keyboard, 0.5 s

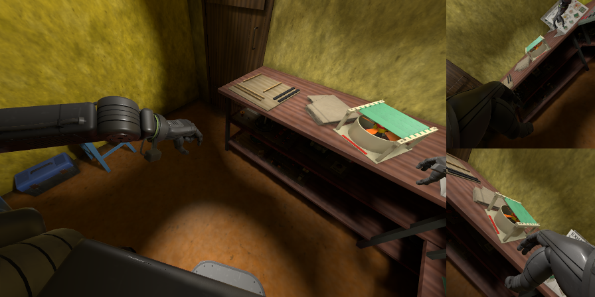R 643 438 270, 6 98 17, 61 -17 78, 50, tips 13 8 104, 20 71 106, 5 70 105, -8 34 56, -18 33 50. L -90 342 305, 13 98 11, -75 18 -64, 19, tips 13 -17 104, 13 -62 105, 6 -36 62, -8 -34 55, -18 -33 50. Base. Head 14 49. Camera 1413, 0 75 66, 100 0 0

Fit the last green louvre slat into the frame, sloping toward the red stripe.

R> d48 f43 w16 k3 e27 j1 little 0 -1 0
